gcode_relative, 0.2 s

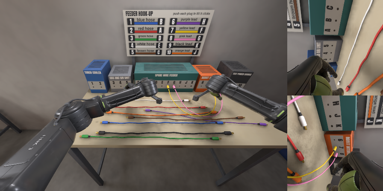R 606 -421 127, 3 -71 -70, 100 3 1, 15, tips 15 26 125, 15 68 125, 7 44 74, -10 40 66, -21 39 60. L 596 110 109, 0 70 -71, -100 -1 -1, 15, tips 15 -26 125, 15 -69 125, 6 -43 74, -10 -40 66, -21 -39 60. Base. Camera 110 1 516, 79 1 -62, 1 -100 0

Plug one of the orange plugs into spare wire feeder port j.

T1 G91 G1 X0.0 Y0.6 Z0.2 A0.0 B0.0 C0.0 S15.0
T2 G91 G1 X0.1 Y0.8 Z-0.2 A0.0 B0.0 C0.0 S14.5
M100 (base) -14.0 46.9 -0.1
